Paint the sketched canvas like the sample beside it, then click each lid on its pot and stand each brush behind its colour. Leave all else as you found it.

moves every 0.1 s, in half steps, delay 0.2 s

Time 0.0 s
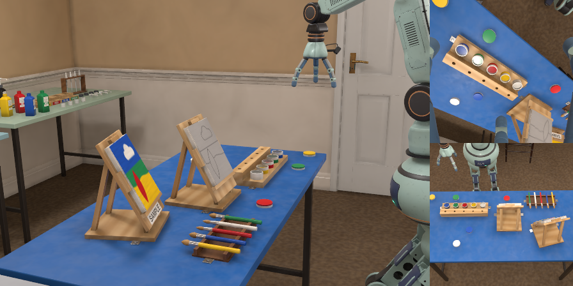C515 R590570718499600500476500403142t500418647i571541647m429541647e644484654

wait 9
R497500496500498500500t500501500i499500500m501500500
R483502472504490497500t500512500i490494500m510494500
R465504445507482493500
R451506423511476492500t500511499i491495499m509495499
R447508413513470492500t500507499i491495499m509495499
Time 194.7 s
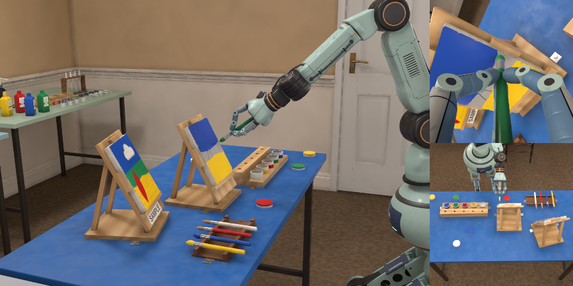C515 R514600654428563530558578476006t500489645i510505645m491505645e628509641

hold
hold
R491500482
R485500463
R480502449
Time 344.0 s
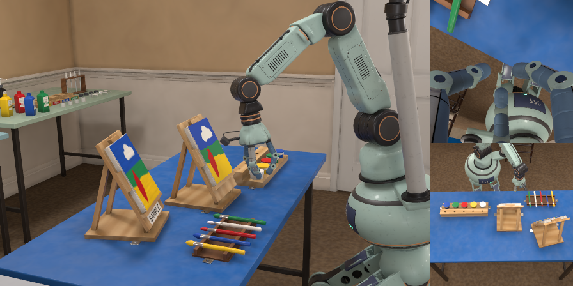C515 R532621607518598493537500593030t500477647i520511646m480512647e589512638

B490538500
B490536500
B490535499
B490533499
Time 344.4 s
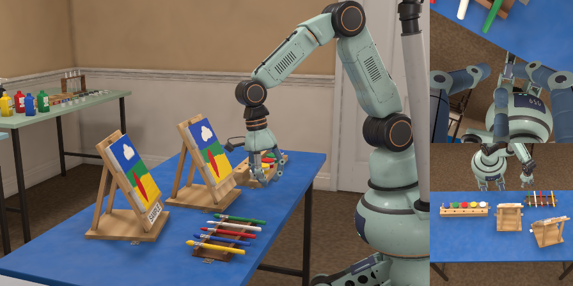C515 R535621590518598493537500593030t500477647i520511646m480512647e591512621

B491530500
B492527500
B493524500
B494520500
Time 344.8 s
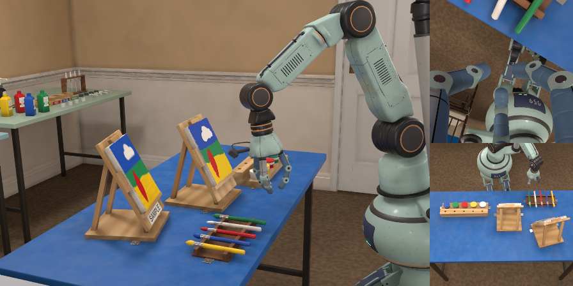C515 R537621575518598493537500593030t500477647i520511646m480512647e594512607

B496516500
B497512500
B498507500
hold
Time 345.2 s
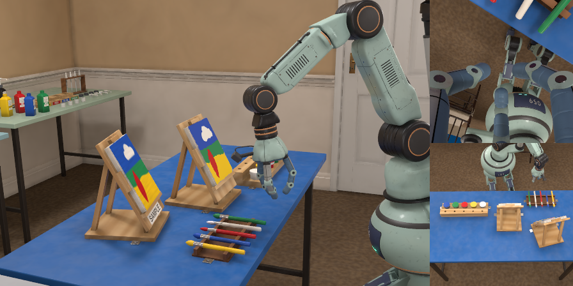C515 R539621566518598493537500593030t500477647i520511646m480512647e595512597

hold
hold
hold
hold
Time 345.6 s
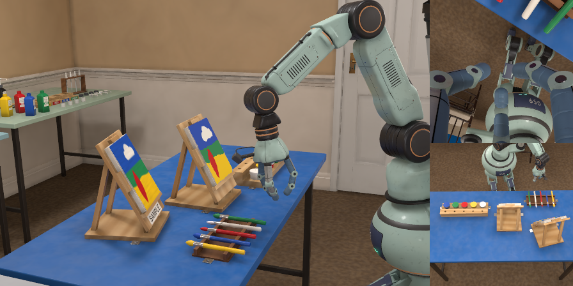C515 R539621564518598493537500593030t500477647i520511646m480512647e595512596

hold
hold
R469512485502500496500
R439522470502500494500
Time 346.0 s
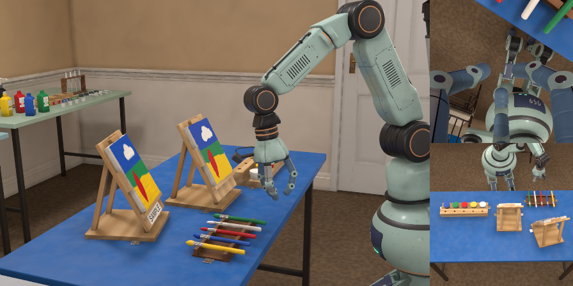C515 R539621564518598493537500593030t500477647i520511646m480512647e595512596

R415532461502498494500
R407534457502498496500
R404534455
R402532455
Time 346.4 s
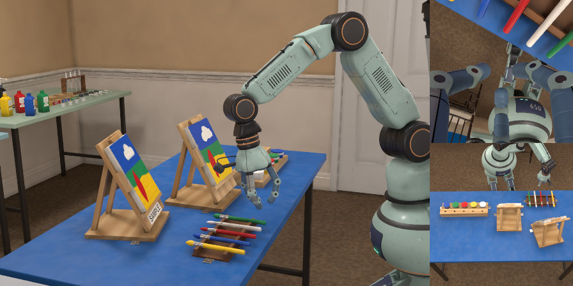C515 R525626558522597495536497593030t500477647i520511646m480512647e584520591

R401532457498502504500
R405532457498502506500
R419526463496500508500
R437520472496500508500
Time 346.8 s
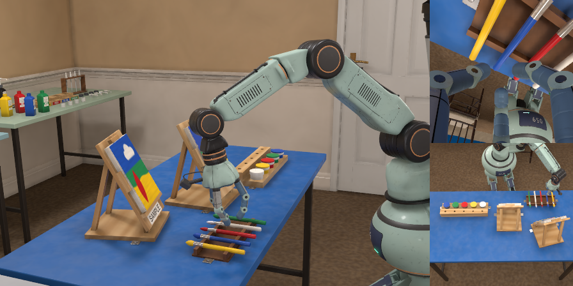C515 R505633549522597495537497593030t500477647i520511646m480512647e567536583

R465510485
hold
hold
hold
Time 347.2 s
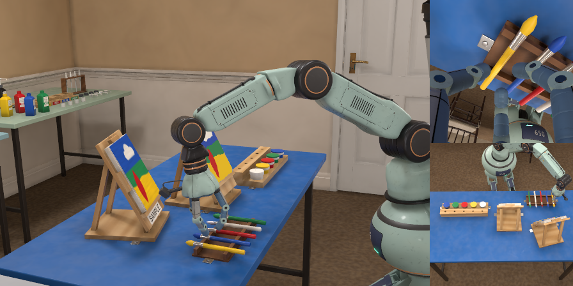C515 R494636544519598493537500593030t500477647i520511646m480512647e559549579

R504522506
R510544510
R510546510
R506536506
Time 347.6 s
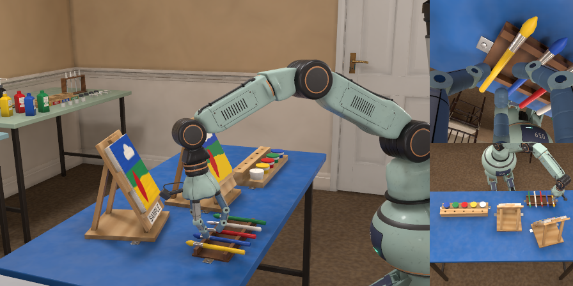C515 R495641545518598493537500593030t500477647i520511646m480512647e559549579

R502532502
R502528502
R500516502
hold
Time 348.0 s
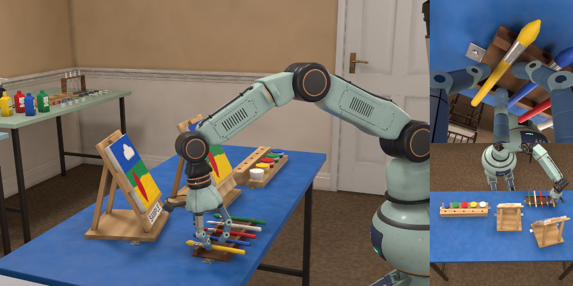C515 R495648546518598493537500593030t500477647i519511646m480512647e558551579

Ri502501501
Rt500505500i498499501m505497500
hold
Rt500505500i498498501m505497500
Rt500505500i497497501m505497500
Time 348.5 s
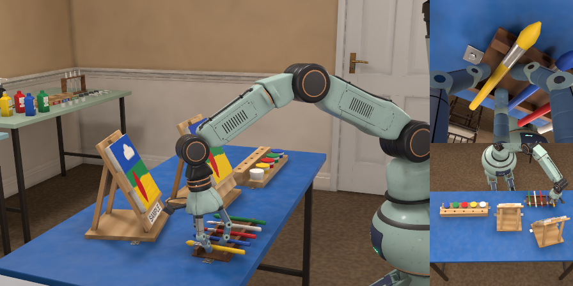C515 R495649546518598493537500593027t500478647i517511646m481511647e558551579

Rt500501500i496497500m505497500
R500500500t500499500i495497500m505497500
Ri495497499m501499499
Ri495497499
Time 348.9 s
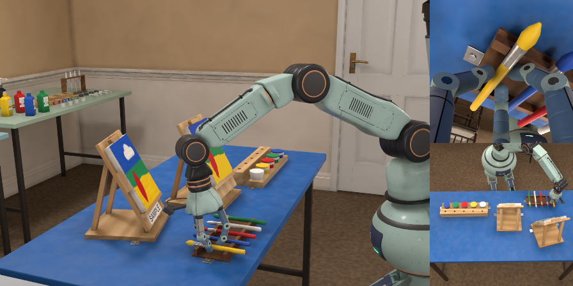C515 R495649546518598493537500593017t500482647i514508647m486508647e558551579

Rt500502499i499499499m502499499
Rt500506498i497498498m506497498
Rt500508497i496496497m508495497
Rt500507497i495496497m506496497
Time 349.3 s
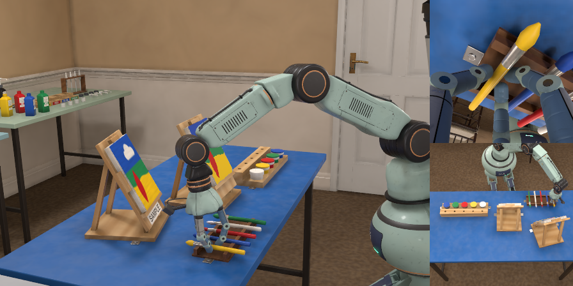C515 R495649546518598493537500593014t500480647i510506647m488507646e558551579

Rm503496498
Rt500505498i497496498
Rm501496499
R500496500
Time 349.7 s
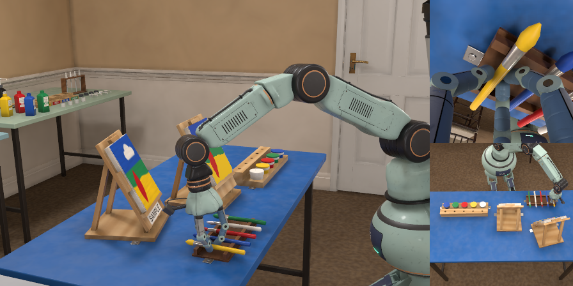C515 R495649546518598493537500593009t500482647i509506646m493506645e558551579

R500478500
R502458504500502502500
R507448522500502504500
R511452544498502508500i499496499m501495499
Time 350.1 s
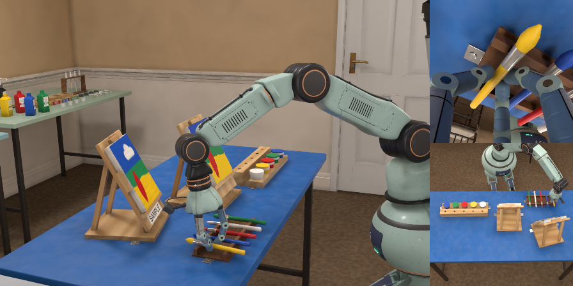C515 R495646546518598493537500593009t500482647i508506645m492506646e559549580

R516458570499504516500
R521464587499506524500
R521466597499506528500
R521468599499504530500
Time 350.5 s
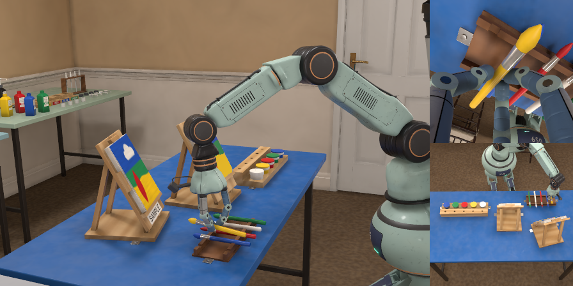C515 R497637555510599492539503592009t500482647i509506646m492505646e565538585

R521468599501504534500
R521470599503506534500
R521472597505508534500
R521474595505508534500
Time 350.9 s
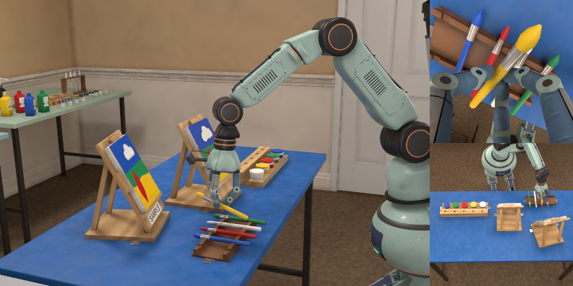C515 R502629579483598491541515590009t500482647i509506646m492505646e585518599

R523472597507508534500
R523474597511508534500
R523476597513510532500
R523478597513510530500
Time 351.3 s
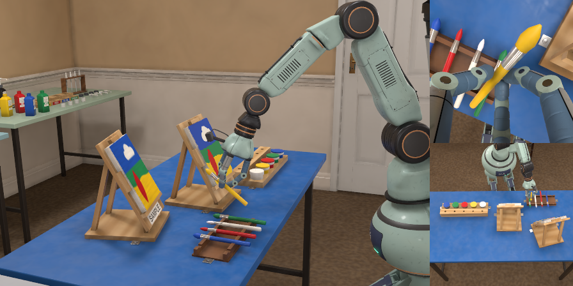C515 R506623600458591497541522588009t500482647i509506646m492505646e600510604

R525480599515512528500
R527482599515512528500
R527482601517514525500
R529484605519514521500
